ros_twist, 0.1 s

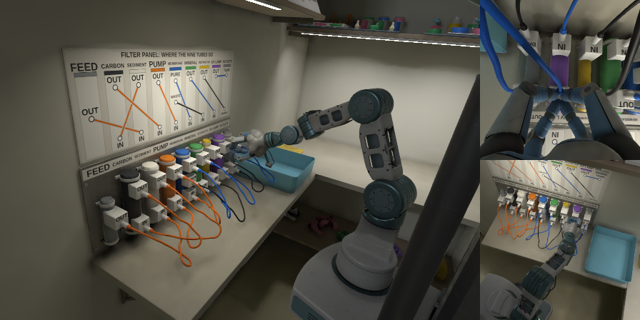R 674 -77 1054, 86 29 -43, 3 80 60, 6, tips 0 -17 153, 14 0 154, 0 8 150, -8 0 151. Base. Camera -102 664 1472, 64 -65 -40, -68 -73 8

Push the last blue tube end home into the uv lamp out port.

twist: {linear: {x: 0.013, y: 0.011, z: -0.001}, angular: {x: -0.08, y: 0.19, z: 0.07}}
gripper: {position: 0.000}
thumb: {thumb_x: 0.000, thumb_y: 0.000, thumb_z: 0.000}
index: {index_x: 0.000, index_y: 0.000, index_z: 0.000}
middle: {middle_x: 0.000, middle_y: 0.000, middle_z: 0.000}
ring: {ring_x: 0.000, ring_y: 0.000, ring_z: 0.000}
cmd_vel: {linear: {x: 0.000, y: 0.000}, angular: {z: 0.00}}
